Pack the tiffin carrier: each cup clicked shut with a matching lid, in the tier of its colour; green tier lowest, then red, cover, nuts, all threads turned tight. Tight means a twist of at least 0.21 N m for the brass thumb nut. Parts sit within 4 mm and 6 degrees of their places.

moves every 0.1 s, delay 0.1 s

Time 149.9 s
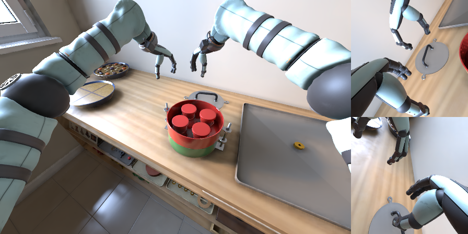C544 R522554373500600500454500589049t513508604i518571605m504570605e568528290 L489554370500600500426500433066t513500604i518421605m503421605e430534299 E504529

hold
hold
R501498497 L501499498
L501499497
R501499497 L501498497
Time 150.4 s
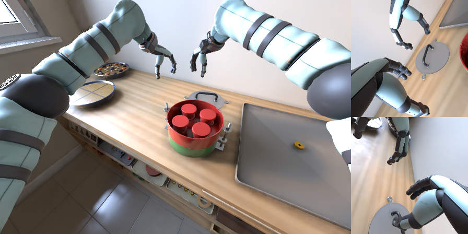C544 R522554373500600500454500589049t513508604i518571605m504570605e569528290 L489554370500600500426500433066t513500604i518421605m503421605e430534299 E504529

hold
hold
R500498498
B502503496
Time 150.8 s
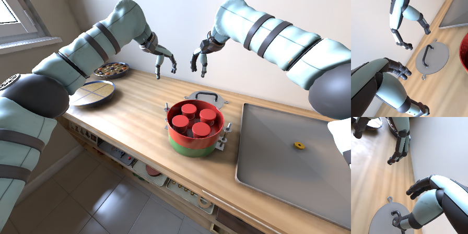C544 R522554373500600500454500589049t513508604i518571605m504570605e569528290 L489554370500600500426500433066t513500604i518421605m503421605e430534299 E504529

B509511484
B519522468
L497502502499500500500 B528531453
B535538442
